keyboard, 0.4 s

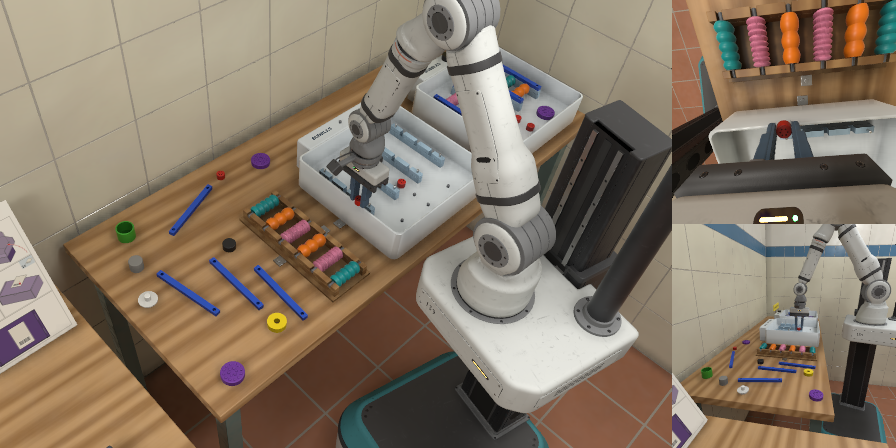R 130 1135 1083, 0 100 -1, -70 1 72, 21. Base. Camera 1255, 5 75 66, 100 -7 0

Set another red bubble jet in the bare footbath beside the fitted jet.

> d78 w53 x21
